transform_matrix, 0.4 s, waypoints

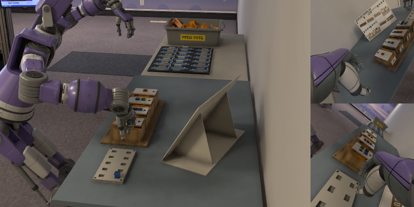R 418 -392 108, 1 5 -100, 24 97 5, 27, tips 15 26 124, 23 68 125, 6 68 125, -10 40 66. L 425 358 317, 0 0 -100, -77 64 0, 48, tips 15 -15 125, 24 -78 125, 6 -79 125, -10 -40 67. Base. Camera 441 -1828 843, 6 92 -39, 100 -7 0
right matrix: -0.971 0.239 0.012 0.418 0.239 0.970 0.051 -0.392 0.001 0.052 -0.999 0.108; gripper: 0.027; thumb: 0.015 0.026 0.124; index: 0.023 0.068 0.125; middle: 0.006 0.068 0.125; ring: -0.010 0.040 0.066
left matrix: -0.642 -0.767 0.001 0.425 -0.767 0.642 0.000 0.358 0.000 -0.001 -1.000 0.317; gripper: 0.048; thumb: 0.015 -0.015 0.125; index: 0.024 -0.078 0.125; middle: 0.006 -0.079 0.125; ring: -0.010 -0.040 0.067
base: 0.000 0.000 0.000

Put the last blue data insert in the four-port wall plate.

right matrix: -0.971 0.236 0.027 0.391 0.238 0.967 0.096 -0.539 -0.003 0.100 -0.995 0.084; gripper: 0.028; thumb: 0.015 0.025 0.124; index: 0.023 0.069 0.125; middle: 0.006 0.067 0.125
left matrix: -0.642 -0.767 0.000 0.425 -0.767 0.642 0.001 0.358 -0.001 0.000 -1.000 0.317; thumb: 0.014 -0.015 0.125; index: 0.024 -0.079 0.125
